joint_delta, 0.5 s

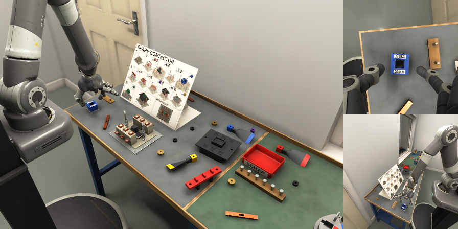R joints -19 24 1 140 69 19 -45, 402 207 65, 9 33 -94, 98 -19 2, 69, tips 0 -47 176, 30 122 159, 0 45 178, -30 124 157. Torso joints 717. Base. Camera -163 -877 831, 58 55 -60, 68 -74 -1

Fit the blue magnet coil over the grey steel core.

R546534545501629477368489t500505500i500502498m500495500r500501500 B500500500
